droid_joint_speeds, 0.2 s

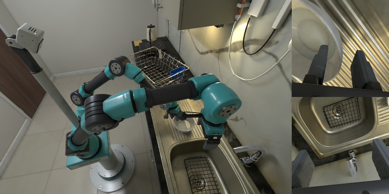R joints 4 27 59 -20 92 12, 626 -484 1242, 0 0 -100, 31 95 0, 94. L joints -33 58 83 -15 34 73, 674 -154 905, 17 -27 -95, -47 82 -32, 39. Camera 365 -696 1737, 13 70 -70, 96 -27 -8

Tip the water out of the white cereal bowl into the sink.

[0.00, 0.00, 0.00, 0.00, 0.00, 0.00, 0.00, 0.01, 0.07, -0.03, -0.02, -0.04, 0.01, 0.58]
